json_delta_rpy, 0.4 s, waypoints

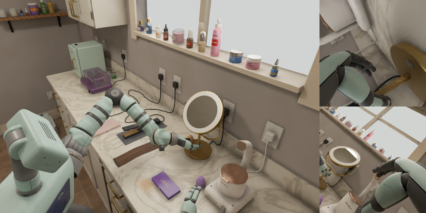R 569 44 227, 22 73 -64, 18 61 77, 81, tips 13 -10 103, 18 89 104, 3 90 105. L 574 494 86, 52 77 -37, -83 56 0, 53, tips 13 -7 105, 18 -72 105, 4 -72 105. Camera 538 -352 809, -14 84 -52, 99 16 -1

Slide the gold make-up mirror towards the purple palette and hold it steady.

{"right": {"position": {"x": 0.8, "y": 0.4, "z": -0.6}, "index": {"index_x": 0.0, "index_y": -0.1, "index_z": 0.0}}, "left": {"position": {"x": 28.9, "y": 39.7, "z": -13.9}, "rotation": {"roll": 0.1, "pitch": 0.0, "yaw": -0.2}, "grip": 0.49, "thumb": {"thumb_x": 0.1, "thumb_y": -7.1, "thumb_z": 0.0}, "index": {"index_x": 0.0, "index_y": 7.8, "index_z": 0.0}, "middle": {"middle_x": 0.0, "middle_y": 8.6, "middle_z": 0.0}}}
